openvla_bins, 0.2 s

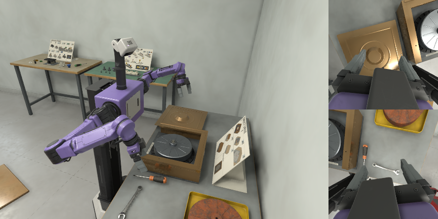R -96 237 963, 34 81 48, 10 48 -87, 94. L 168 -122 1649, 23 95 21, -70 32 -64, 94. Base. Camera 941, 3 -88 -47

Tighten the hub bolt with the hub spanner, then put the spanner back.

128 128 128 128 128 128 255 128 128 128 128 128 128 254 128 128 128
